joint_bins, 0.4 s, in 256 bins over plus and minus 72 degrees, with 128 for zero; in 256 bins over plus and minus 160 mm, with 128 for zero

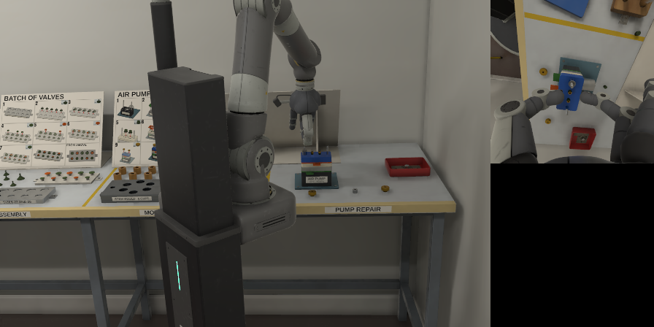R joints -13 7 17 119 -18 62 -43, 437 218 954, 2 3 -100, 53 84 3, 26, tips 0 -26 157, 30 124 157, 0 23 160, -30 125 157. Torso joints 661. Base. Camera -698 -1167 1521, 51 79 -33, 83 -56 -5

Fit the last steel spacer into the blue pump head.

137 128 121 128 129 128 122 43 128 128 128 128 128 128 128 128 128 128 128 128 128 128 128 128
